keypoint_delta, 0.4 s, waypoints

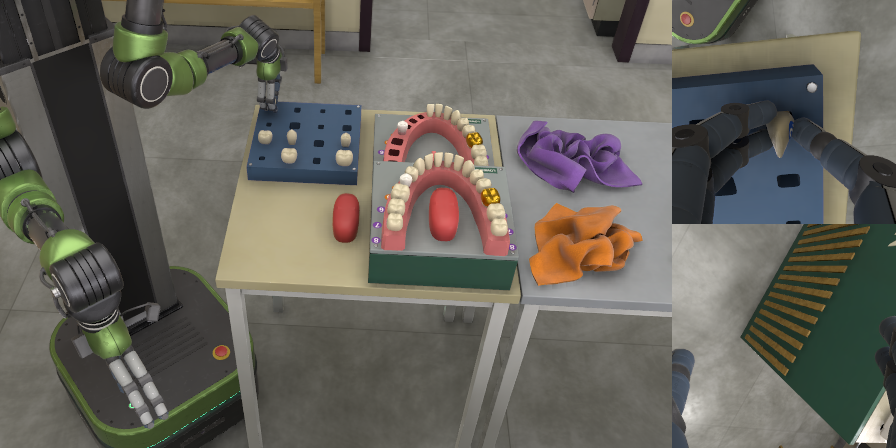R -291 991 610, 33 85 -41, 53 -53 -67, 126, tips 0 -75 146, 12 74 147, -12 74 147. L -148 1104 1518, 0 100 0, 25 0 97, 10, tips 0 14 146, 12 -14 146, -12 -14 147. Base. Camera 1153, 1 71 70, 100 -1 0

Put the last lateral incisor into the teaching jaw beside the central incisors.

R500500500 L500468500497499489502499509t500490496i500508498m500506497 B500500500
